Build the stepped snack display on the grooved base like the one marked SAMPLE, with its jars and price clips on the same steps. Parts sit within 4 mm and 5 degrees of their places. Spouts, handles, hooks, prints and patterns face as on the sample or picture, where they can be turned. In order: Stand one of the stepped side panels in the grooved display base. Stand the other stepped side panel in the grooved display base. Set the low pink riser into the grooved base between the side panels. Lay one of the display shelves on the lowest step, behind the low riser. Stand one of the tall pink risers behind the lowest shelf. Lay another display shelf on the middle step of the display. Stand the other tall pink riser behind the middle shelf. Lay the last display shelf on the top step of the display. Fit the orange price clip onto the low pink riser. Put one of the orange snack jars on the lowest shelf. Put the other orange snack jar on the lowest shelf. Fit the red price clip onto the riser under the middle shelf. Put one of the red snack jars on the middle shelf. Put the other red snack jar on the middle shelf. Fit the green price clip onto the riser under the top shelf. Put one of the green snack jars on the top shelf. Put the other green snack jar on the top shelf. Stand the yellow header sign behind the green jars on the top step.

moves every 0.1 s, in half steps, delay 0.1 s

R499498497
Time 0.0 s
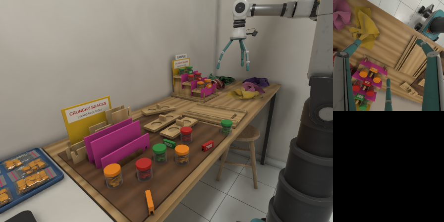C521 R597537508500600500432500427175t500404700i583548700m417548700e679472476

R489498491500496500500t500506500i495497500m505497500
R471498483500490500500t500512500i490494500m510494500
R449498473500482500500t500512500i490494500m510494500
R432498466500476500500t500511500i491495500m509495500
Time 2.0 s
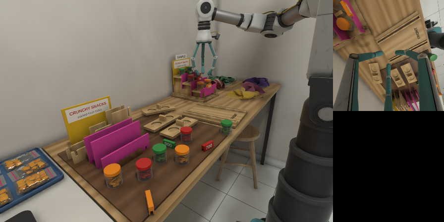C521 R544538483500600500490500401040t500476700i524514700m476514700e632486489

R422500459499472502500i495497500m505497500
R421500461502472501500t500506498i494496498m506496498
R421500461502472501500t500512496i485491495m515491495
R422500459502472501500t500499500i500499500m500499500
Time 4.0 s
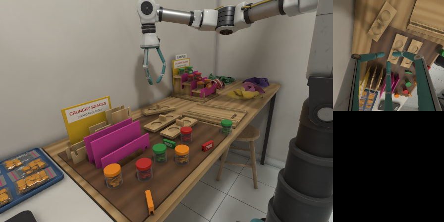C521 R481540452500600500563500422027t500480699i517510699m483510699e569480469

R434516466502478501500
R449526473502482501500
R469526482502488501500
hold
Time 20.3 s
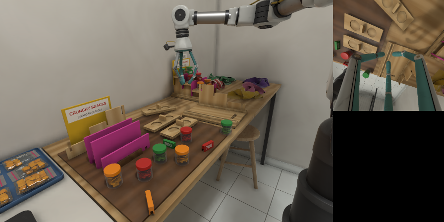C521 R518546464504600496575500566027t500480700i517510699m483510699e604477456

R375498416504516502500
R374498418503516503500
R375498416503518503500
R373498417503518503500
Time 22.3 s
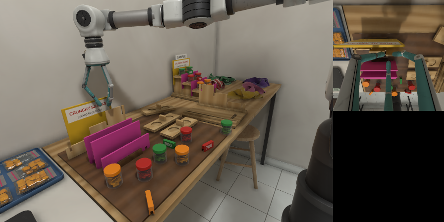C521 R438551414500600500594500534027t500480700i517510699m483510699e528475411

hold
hold
R502498495
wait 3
R502512496
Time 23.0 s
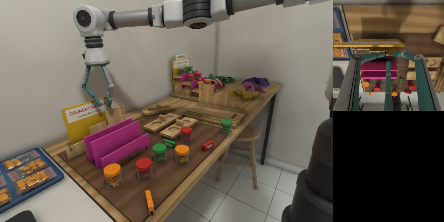C521 R438551414500600500594500534027t500480700i517510699m483510699e528475411

R504526495
R504536495
R504538495t500503500i498499500m502499500
R502534496t500506500i496498500m504498500
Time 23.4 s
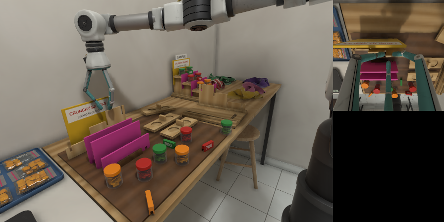C521 R438555414500600500594500534027t500480700i517510699m483510699e528477411

R502532495i496498500
R502520496t500504500i496498500m504498500
Rt500504499i496497499m504498499
Rt500509497i490494496m510494496
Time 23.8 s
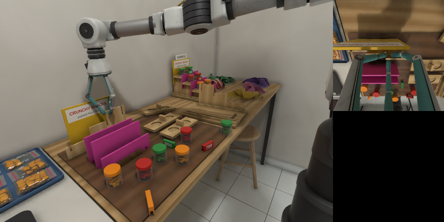C521 R438560414500600500594500534015t500487700i512507699m488507699e528480410

Rt500502500i497498500m503498500
Rt500498501i499500501m497501501
Ri499500502
Ri497499501
Ri496498500
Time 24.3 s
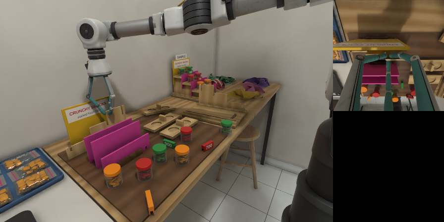C521 R438560414500600500594500534010t500489699i508504699m488507699e528480411

Ri495498500
Rt500504499i496498498m504498499
Rt500510497i489494495m513493496
Rt500515494i483490491m520489492
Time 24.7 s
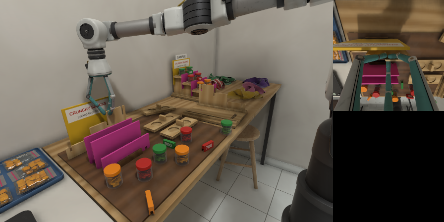C521 R438560414500600500594500534007t500489699i504502699m487507699e528480411

Rt500514494i481490490m520489491
hold
Rt500513495i481490491m519489492
hold
hold
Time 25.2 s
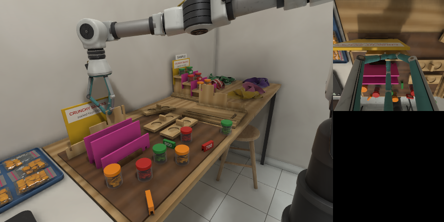C521 R438560414500600500594500534001t500494698i503501698m490505699e528480411

R502474496
R502448496
R505414498500498500500
R511394500500496500500
R524386506500490500500
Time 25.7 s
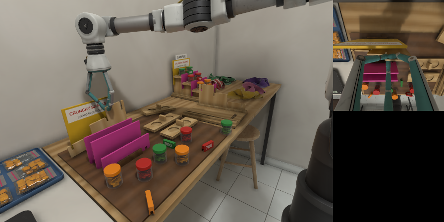C521 R438554414500600501594500534001t500494698i503501698m490505699e528477412

R536386512500484500500
R555396520501474498500
R571410527499466497500
R588428534499458497500
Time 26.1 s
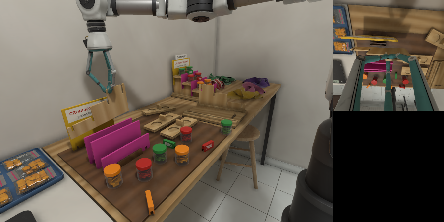C521 R443537416500600501591500541001t500494698i503501698m490505699e533469419

R598448541499454497500
R606466543499450497500
R608480543499450497500
R608494543500448496500
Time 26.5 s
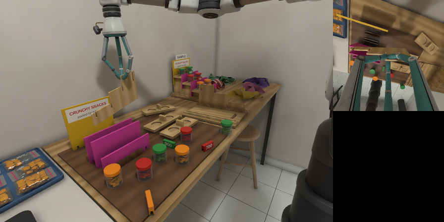C521 R457527422500600501578500562001t500494698i503501698m490505699e545466433

R608502543500448496500
R608510543500448496500
R608516543500450496500
R608520543499450497500
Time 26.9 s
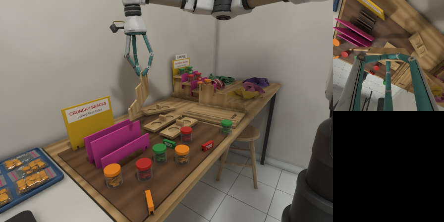C521 R475527430501600501557498582001t500494698i503501698m490505699e561468444

R608524543497450497500
R608526543497448497500
R608526543498448495500
R608526543500448496500
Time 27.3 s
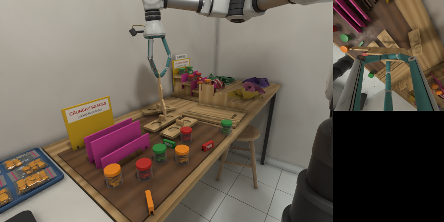C521 R492531438502600501532498595001t500494698i503501698m490505699e578470452

R608528543500448496500
R608528543499448497500
R608526543497448497500
R608528543497450497500
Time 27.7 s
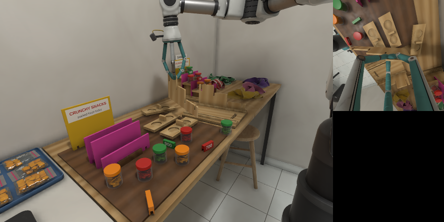C521 R509536446503600502503498600001t500494698i503501698m490505699e595472456

R605530544498450495500
R601542543498452495500
R595554538497456497500
R573562528499466497500
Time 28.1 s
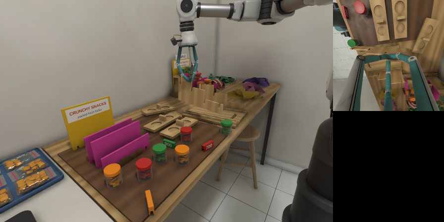C521 R526541453505600501476500597001t500494698i503501698m490505699e612474457

R547560517499478497500
R524542506
R508522501500496500500
hold
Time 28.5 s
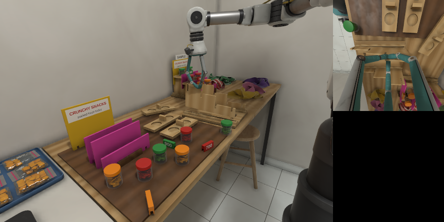C521 R536551457506600501461501592001t500494698i503501698m490505699e621476456

hold
hold
hold
hold
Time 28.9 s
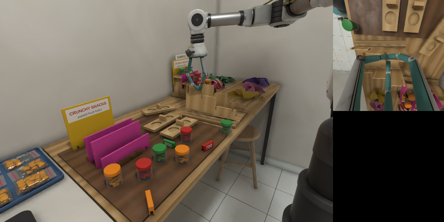C521 R537552458505600501460501592001t500494698i503501698m490505699e621476456

R499496497
R497496497
hold
hold
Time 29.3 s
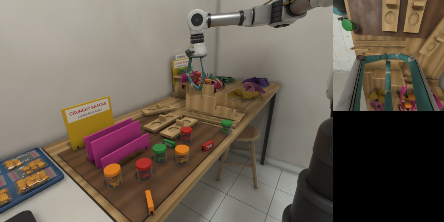C521 R537552458505600501460501592001t500494698i503501698m490505699e621476456

hold
hold
R501500498
R501504498499498497500
R499508497497496497500
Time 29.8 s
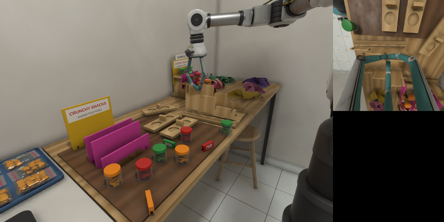C521 R536552458505600501460501592001t500494698i503501698m490505699e621477456

R499510497495496496500
R499512497496496498500
R499512497496496498500
R501512498
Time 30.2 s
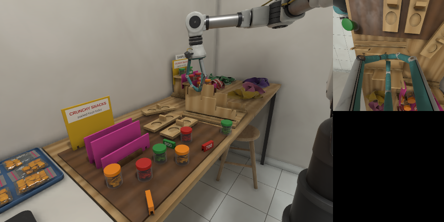C521 R536554458507600499459504591001t500494698i503501698m490505699e620477456

R501512498
R502512496
R500512496
R500510496
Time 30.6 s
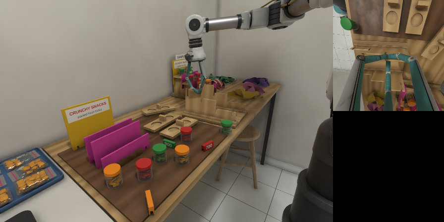C521 R536557458507600498458505590001t500494698i503501698m490505699e619478456

R499510497
R499508497
hold
hold
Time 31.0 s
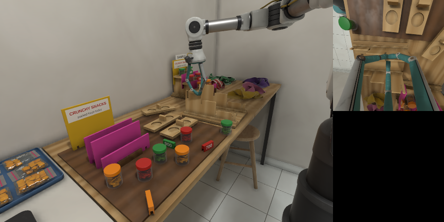C521 R536559458508600498458505590001t500494698i503501698m490505699e619479456

hold
Rt500511496i484492492m518491493
R501498498t500502499i495498497m509496497
Rt500492501i508505500m498502500
Rt500488502i512508502m495504501
Ri513509502m494505501
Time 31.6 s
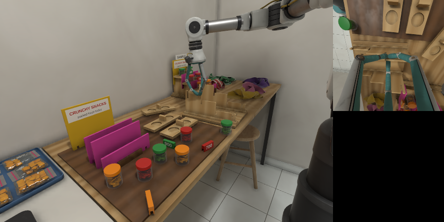C521 R536559458507600499458505590008t500489698i507503698m489506699e619479456

Ri507505501
Ri502501500m499501500
Ri499500500
hold
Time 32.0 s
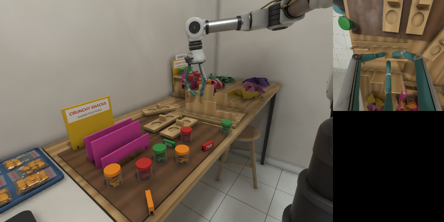C521 R536559458507600499458505590025t500482700i517510700m484510700e619479456

hold
hold
hold
hold
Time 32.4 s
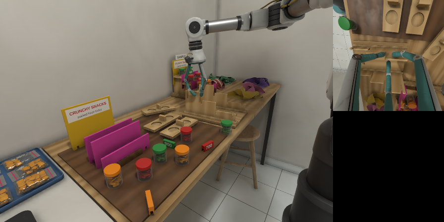C521 R536559458507600498458505590024t500482700i516510700m484509700e619479456

R498476495
R492454492t500498500i502501500m498501500
R477434477500498500500
R458432457500494500500
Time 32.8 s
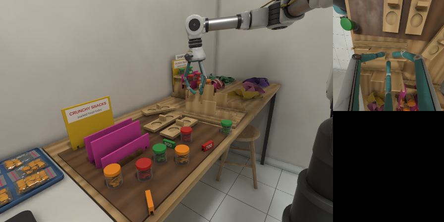C521 R536555457507600499458505590026t500480700i517510700m483510700e619478456

R435452430499490502500
R419478412499486502500
R412502398499484502500
R409514394499484502500
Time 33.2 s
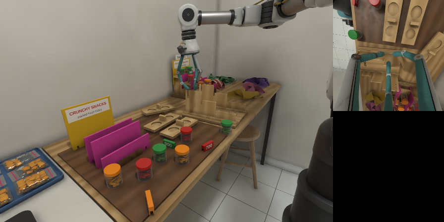C521 R526548447507600498453505588028t500480700i518511700m482510700e611477457

R410520392501484503500
R410520392500484504500
R410522392500484504500e400514480
R411520395498484504500
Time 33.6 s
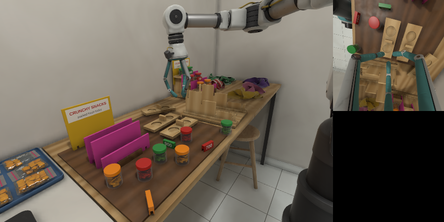C521 R511552430506600499445504583028t500480700i518511700m482510700e594480455

R411522395498484504500
R409522394498484504500
R410522392500484504500
R410520392500486504500
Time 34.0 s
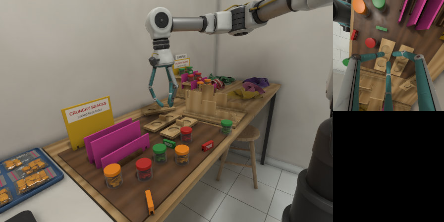C521 R496556414504600499437504578028t500480700i518511700m482510700e577483450

R410520392500486504500
R409522394500484504500
R409522394500484504500
R411522395500484504500
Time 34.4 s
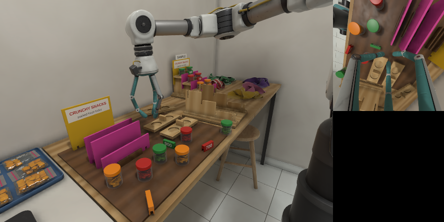C521 R482559397503600499431502572028t500480700i518511700m482510700e560485441

R413526396501484503500
R417530402501486503500
R435536421501488503500
R456538446
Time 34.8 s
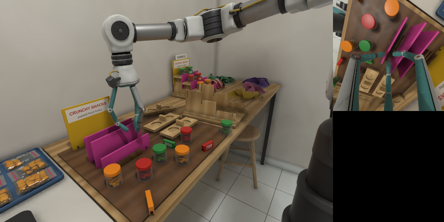C521 R467564381502600500425502566028t500480700i518511700m482510700e544487428

R478528471499496502500
R490516487
hold
hold
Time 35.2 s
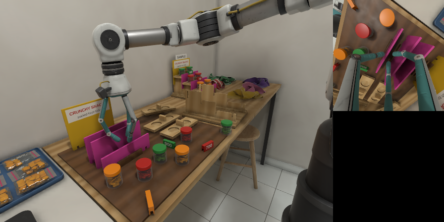C521 R463569376501600499424501564028t500480700i518511700m482510700e539490422

hold
hold
hold
hold
hold
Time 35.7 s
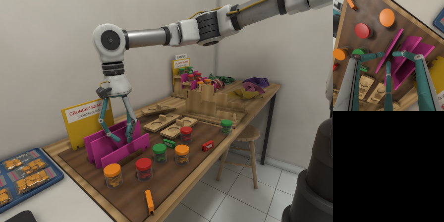C521 R463569376501600499424501564028t500480700i518511700m482510700e539490422

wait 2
R503514499501500503500
R504528500
R504538500
R503538497t500503500i497498500m503498500
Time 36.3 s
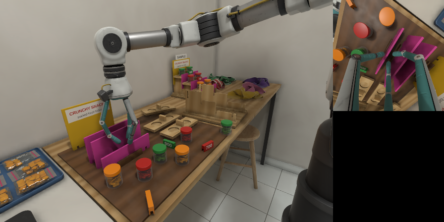C521 R463571376500600500424500564028t500480700i518511700m482510700e539491422

R503536497t500505500i496497500m505497500
R502532496t500505500i496497500
Rt500501500i499500500m501499500
R501510498t500505498i493496498m506496498
